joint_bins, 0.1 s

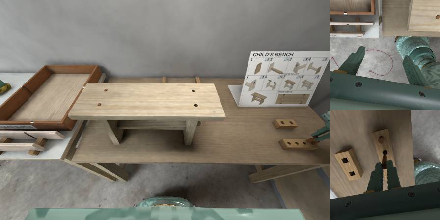R joints 84 86 -96 74 -109 83 -126, 382 -641 860, 1 0 -100, -100 1 -1, 10. L joints 139 78 -98 112 -134 153 -40, 368 404 1161, 1 0 -100, -22 -97 0, 77. Torso joints 300. Base. Head 0 52. Camera 156 0 1328, 61 0 -79, 0 -100 0

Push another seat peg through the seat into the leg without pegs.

132 130 133 141 119 139 135 0 128 128 128 128 128 128 128 178 128 128 128 128 128 128
